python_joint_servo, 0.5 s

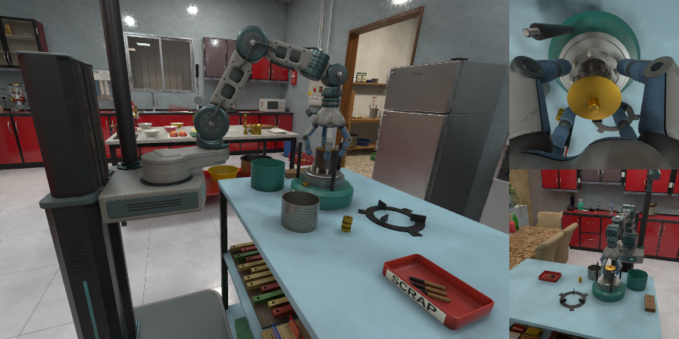R joints -20 33 20 92 0 67 16, 608 -39 185, 0 0 -100, 87 -49 0, 92, tips 0 -56 157, 55 0 158, 0 55 157, -55 0 158. Torso joints 578. Base. Camera 72 -758 374, 33 90 -29, 94 -34 2
arm.servo_j([-0.343, 0.580, 0.356, 1.609, 0.003, 1.178, 0.273])
arm.gripper.move(0.092)
arm.move_thumb(0.000, -0.056, 0.157)
arm.move_index(0.055, 0.000, 0.158)
arm.move_middle(0.000, 0.055, 0.157)
arm.move_ring(-0.055, 0.000, 0.158)
torso.move(0.578)
base.move(0.000, 0.000, 0.000)

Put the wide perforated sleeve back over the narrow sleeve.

arm.servo_j([-0.313, 0.575, 0.197, 1.559, 0.004, 1.388, 0.246])
arm.gripper.move(0.093)
arm.move_index(0.056, 0.000, 0.158)
arm.move_middle(0.000, 0.056, 0.157)
